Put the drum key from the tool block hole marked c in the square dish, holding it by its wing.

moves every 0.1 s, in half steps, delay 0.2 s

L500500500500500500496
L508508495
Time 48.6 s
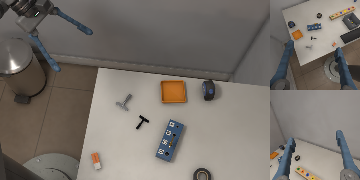C565 R518671208590507542543491410124e426743173 L461694370560573468439516422124e399703447

L522522487499498502489
L540542476497496501500
L559558466497494503492
L573572458497492503500
L583580453496490505492
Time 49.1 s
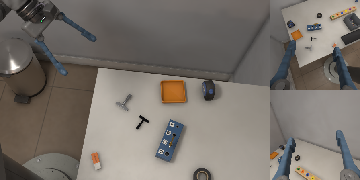C565 R518671208590507542543491410124e426743173 L467699366560573468440515421105e404707445

L586586450495490502500
L589588449495490502491e557560453
L589590449495490502500
L589590447497490503492
L589592449497490503500e545534459
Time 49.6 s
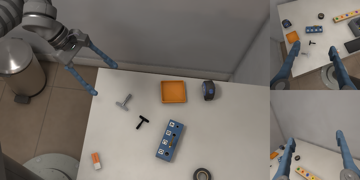C565 R518671208590507542543491410124e426743173 L485718355559575470445510417088e416717436

L590592450495490502492e541520464
L590592452495488502500e538514465
L590592452495488502497e541514462
L588592451495490502500e542510460
L587592453495490502500e544514454
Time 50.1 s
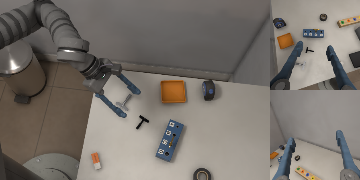C565 R518671208590507542543491410124e426743173 L504737344559576472452506413070e426723427

L587594455495490502500e543512452
L588596455495490502500e543520445
L583592460495490502500e541516447
L575584463e537514450
L561570471497494501500e528514457
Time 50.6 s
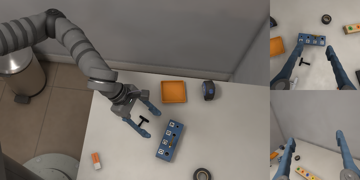C565 R518671208590507542543491410124e426743173 L522758334558577474458501409070e435726415

L546554478
L530534487
hold
hold
hold
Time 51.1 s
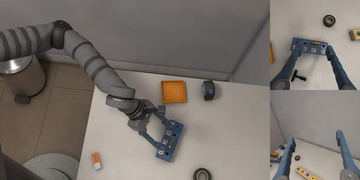C565 R518671208590507542543491410124e426743173 L532769329558577475460500408070e439728408

L502502501500500500494
L510510495
L520522490500500500486
L531534486
L535540485
L530536487
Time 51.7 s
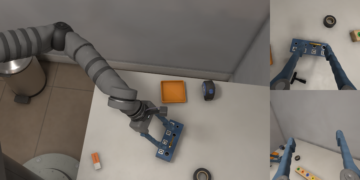C565 R518671208590507542543491410124e426743173 L534771328558577475460500408056e440729405

L522526491
L512514496
hold
hold
L500500500500500500478
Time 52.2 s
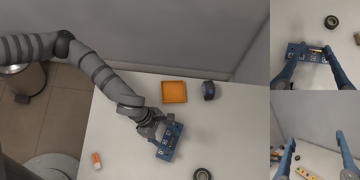C565 R518671208590507542543491410124e426743173 L539777326558577475460500408056e442732401

hold
hold
hold
hold
hold
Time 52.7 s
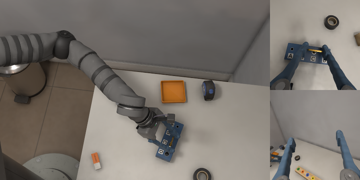C565 R518671208590507542543491410124e426743173 L539777326558577475460500408039e442732401

L501498498
L501490498
L500480500e507478509
L500466500e512462515
L500456500e512458515
L500454500500500500500e511464510
L500456500e508472507
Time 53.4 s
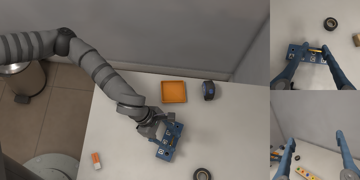C565 R518671208590507542543491410124e426743173 L539772326559577475460500408039e443727402

L500470500e504482506
hold
hold
hold
L504498518499498497500
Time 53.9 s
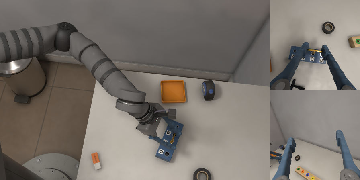C565 R518671208590507542543491410124e426743173 L539766325559577475460500408039e445723403

L507496539498496495500
L512494566497494490500
L516494585496492488500
L518496602495490483500
L521498612493490483500
L522502616494488481500
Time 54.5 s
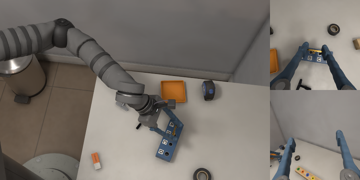C565 R518671208590507542543491410124e426743173 L542765337564573476464500407039e439725411

L521506618496488482500
L521510618496488482500
L521512618496488482500
L519518607495490483500
L515522593495490485500
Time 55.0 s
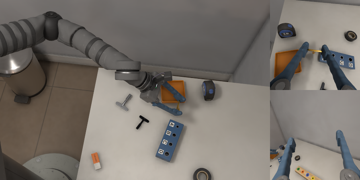C565 R518671208590507542543491410124e426743173 L547766362575563478472501404039e427731421

L513522571496492488500
L509522552497494490500
L505514527
L502506511
L501500503
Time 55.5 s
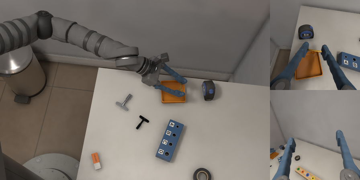C565 R518671208590507542543491410124e426743173 L550771379581555481477500403039e420735424

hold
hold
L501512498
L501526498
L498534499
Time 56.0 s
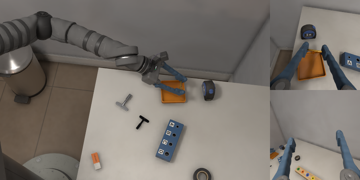C565 R518671208590507542543491410124e426743173 L550771379582555481478500403039e420735424

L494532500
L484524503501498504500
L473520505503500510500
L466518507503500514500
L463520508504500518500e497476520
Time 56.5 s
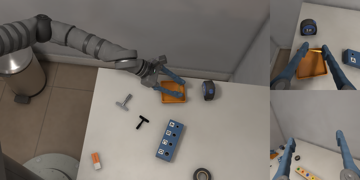C565 R518671208590507542543491410124e426743173 L548778380581556482478500402039e418738423

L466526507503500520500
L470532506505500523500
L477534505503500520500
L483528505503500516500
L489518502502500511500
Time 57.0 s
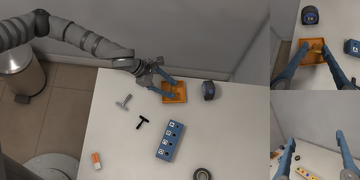C565 R518671208590507542543491410124e426743173 L541783381572567484478500402039e418734426

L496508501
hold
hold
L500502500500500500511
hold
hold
